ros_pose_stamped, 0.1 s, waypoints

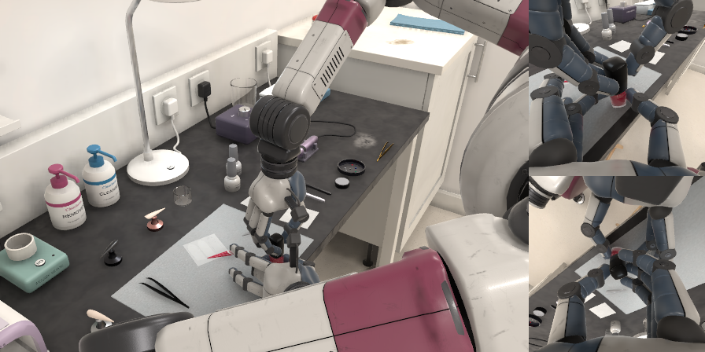R 487 -11 72, 0 0 -100, 53 85 0, 20, tips 0 -17 144, 23 11 144, 0 21 147, -23 11 144. L 484 -4 27, 68 -66 -31, -72 -68 -13, 20, tips 0 21 144, 23 -78 145, 0 -17 146, -23 -77 145. Camera 141 570 638, 46 -71 -54, -84 -54 0
right_pose: {position: {x: 0.4870, y: -0.0112, z: 0.0716}, orientation: {x: 0.275, y: 0.961, z: 0.001, w: 0.001}}
right_gripper: {position: 0.0197}
right_thumb: {thumb_x: 0.0000, thumb_y: -0.0168, thumb_z: 0.1435}
right_index: {index_x: 0.0230, index_y: 0.0113, index_z: 0.1444}
right_middle: {middle_x: 0.0000, middle_y: 0.0206, middle_z: 0.1469}
right_ring: {ring_x: -0.0230, ring_y: 0.0113, ring_z: 0.1445}
left_pose: {position: {x: 0.4838, y: -0.0044, z: 0.0268}, orientation: {x: 0.727, y: -0.358, z: 0.557, w: 0.182}}
left_gripper: {position: 0.0200}
left_thumb: {thumb_x: 0.0000, thumb_y: 0.0209, thumb_z: 0.1442}
left_index: {index_x: 0.0230, index_y: -0.0776, index_z: 0.1455}
left_middle: {middle_x: 0.0000, middle_y: -0.0168, middle_z: 0.1460}
left_ring: {ring_x: -0.0230, ring_y: -0.0771, ring_z: 0.1449}

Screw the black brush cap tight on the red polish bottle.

right_pose: {position: {x: 0.4861, y: -0.0117, z: 0.0721}, orientation: {x: 0.465, y: 0.885, z: 0.001, w: 0.001}}
right_gripper: {position: 0.0050}
right_thumb: {thumb_x: 0.0000, thumb_y: -0.0066, thumb_z: 0.1394}
right_index: {index_x: 0.0230, index_y: 0.0107, index_z: 0.1443}
right_middle: {middle_x: 0.0000, middle_y: 0.0074, middle_z: 0.1428}
right_ring: {ring_x: -0.0230, ring_y: 0.0095, ring_z: 0.1440}
left_pose: {position: {x: 0.4839, y: -0.0051, z: 0.0272}, orientation: {x: 0.723, y: -0.362, z: 0.558, w: 0.184}}
left_gripper: {position: 0.0051}
left_thumb: {thumb_x: 0.0000, thumb_y: 0.0077, thumb_z: 0.1397}
left_index: {index_x: 0.0230, index_y: -0.0775, index_z: 0.1456}
left_middle: {middle_x: 0.0000, middle_y: 0.0044, middle_z: 0.1360}
left_ring: {ring_x: -0.0230, ring_y: -0.0781, ring_z: 0.1449}
